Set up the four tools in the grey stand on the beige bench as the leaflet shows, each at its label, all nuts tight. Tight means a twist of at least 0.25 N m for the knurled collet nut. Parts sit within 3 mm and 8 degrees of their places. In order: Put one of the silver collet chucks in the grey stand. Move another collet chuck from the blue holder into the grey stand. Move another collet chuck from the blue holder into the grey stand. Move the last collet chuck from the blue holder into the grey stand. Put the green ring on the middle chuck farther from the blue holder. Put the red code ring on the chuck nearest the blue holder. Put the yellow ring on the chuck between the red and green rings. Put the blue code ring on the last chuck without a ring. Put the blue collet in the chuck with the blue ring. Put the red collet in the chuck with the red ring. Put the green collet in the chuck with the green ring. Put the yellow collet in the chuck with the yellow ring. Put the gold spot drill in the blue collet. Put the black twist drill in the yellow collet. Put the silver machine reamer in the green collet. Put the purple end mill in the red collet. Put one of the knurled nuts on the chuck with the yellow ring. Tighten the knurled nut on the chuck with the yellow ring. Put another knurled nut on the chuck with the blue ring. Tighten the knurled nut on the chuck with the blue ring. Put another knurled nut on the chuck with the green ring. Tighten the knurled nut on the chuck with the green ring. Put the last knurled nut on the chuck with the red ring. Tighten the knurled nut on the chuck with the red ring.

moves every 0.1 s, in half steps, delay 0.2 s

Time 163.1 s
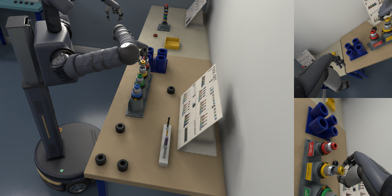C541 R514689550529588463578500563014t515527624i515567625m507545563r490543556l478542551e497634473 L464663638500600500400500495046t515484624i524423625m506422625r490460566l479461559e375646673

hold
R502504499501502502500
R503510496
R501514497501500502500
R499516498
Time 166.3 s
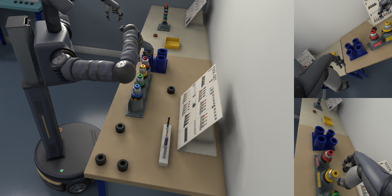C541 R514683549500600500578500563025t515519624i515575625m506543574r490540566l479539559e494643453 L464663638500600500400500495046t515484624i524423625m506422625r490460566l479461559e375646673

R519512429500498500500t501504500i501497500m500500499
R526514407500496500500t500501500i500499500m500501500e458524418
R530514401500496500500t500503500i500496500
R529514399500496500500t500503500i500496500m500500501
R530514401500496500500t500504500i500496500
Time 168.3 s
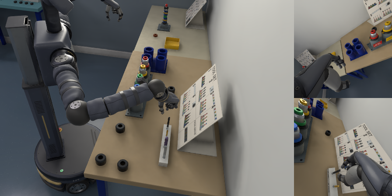C541 R544701449500600500568500573009t515529624i515565626m506543574r490540566l478539560e454663410 L464663638500600500400500495046t515484624i524423625m506422625r490460566l479461559e375646673

R506562481
R501538493
hold
hold
hold
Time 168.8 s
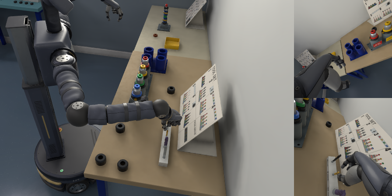C541 R546712443500600500568500574009t515529624i515565626m506543574r490540566l478539560e454664410 L464663638500600500400500495046t515484624i524423625m506422625r490460566l479461559e375646673

R502516499
R504532498500498500500
R504540498
R502538499
R498524501
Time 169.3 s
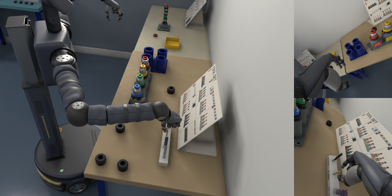C541 R546717443500600500567500574009t515529624i515565626m506543574r490540566l478539560e454665410 L464663638500600500400500495046t515484624i524423625m506422625r490460566l479461559e375646673

hold
hold
hold
Rt500505500i501494500
Rt500506500i501493500
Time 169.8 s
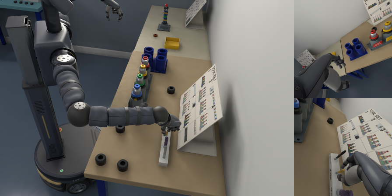C541 R546721443500600500567500574009t515529624i515565626m506543574r490540566l478539560e454665410 L464663638500600500400500495046t515484624i524423625m506422625r490460566l479461559e375646673

Ri501492500
Rt500505500i501493500
Rt500505500i501493499
Rt500505500
Rt500504499i501494498l501500499
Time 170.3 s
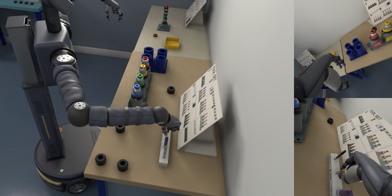C541 R546721443500600500567500574000t515536625i516556627m506543574r490540566l478539560e454665410 L464663638500600500400500495046t515484624i524423625m506422625r490460566l479461559e375646673

Rt501508497i502490497m500500497r500500497l501500497
Rt501509496i502489496
Rt501511496i501488496m500500497r500500497l501500497
Rm500500497r500500497l501500497
R500500500t501512496m500500497
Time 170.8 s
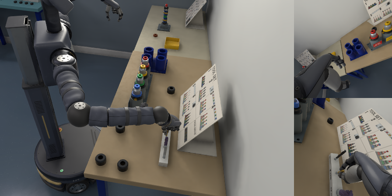C541 R546721443500600500567500574000t515536624i516554626m506543571r490540563l479539556e454665410 L464663638500600500400500495046t515484624i524423625m506422625r490460566l479461559e375646673

Rm500500497r500500497l500500498
Rt502512496i502488496m500500497r500500497l500500498
Rm500500497l500500498
Rt502511497m500500497r500501498l500501498
hold
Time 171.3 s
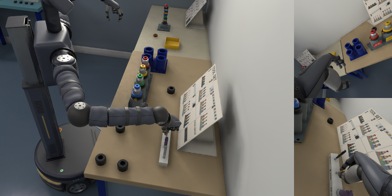C541 R546721443500600500567500574000t515537624i516554626m506543566r490540559l479539553e455665410 L464663638500600500400500495046t515484624i524423625m506422625r490460566l479461559e375646673

Rm500501498r500501498
hold
Rm500501498r499501499l500501499
R500496500
R500490500
R500484500i502489496r500502499l500501500
R500474500
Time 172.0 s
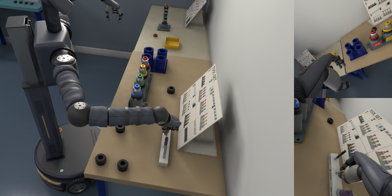C541 R546720443500600500567500574000t515536625i516553626m506545563r490542556l478541551e454665410 L464663638500600500400500495046t515484624i524423625m506422625r490460566l479461559e375646673

R498462501500498500500
R492450511
R483444524498498501500
R470442543498496501500
R459446560500494500500
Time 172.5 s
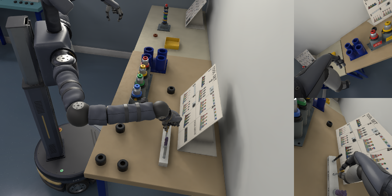C541 R545711445500600500566500575000t515536625i517553626m506545562r490543556l478542551e453664410 L464663637500600500400500495046t515484624i524423625m506422625r490460566l479461559e375646673

R454446567500494500500
R452444568501494502500
R453444570501494502500
R453444570t503512496
R453444570500496500500
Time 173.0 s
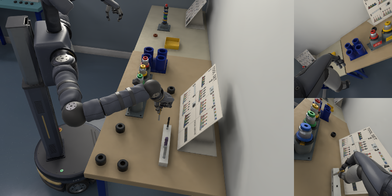C541 R533695461500600500562500578000t515536625i517553626m506545562r490543556l478542551e450663408 L464663638500600500400500495046t515484624i524423625m506422625r490460566l479461559e375646673

R451444571500494500500
R451446571501494502500
R452444568501494502500
R452444568501494502500
R453448570500494500500
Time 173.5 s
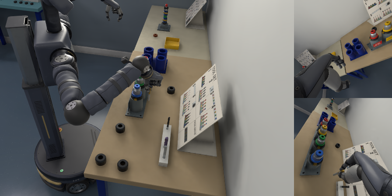C541 R520680480500600499559500581000t516537624i517553626m506545562r490543556l478542551e455661410 L464663638500600500400500495046t515484624i524423625m506422625r490460566l479461559e375646673

R453464570500494500500e532482519
R456486563501494502500e523480515
R470520543501494502500
R486544521
R496534505
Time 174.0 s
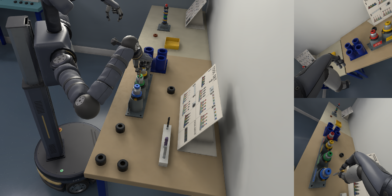C541 R507673499500600499554501584000t516537624i517553626m506545562r490543556l478542551e462658414 L464663638500600500400500495046t515484624i524423625m506422625r490460566l479461559e375646673

R499512498
R500502500
hold
R500500500502500499500
R500502500505500497500
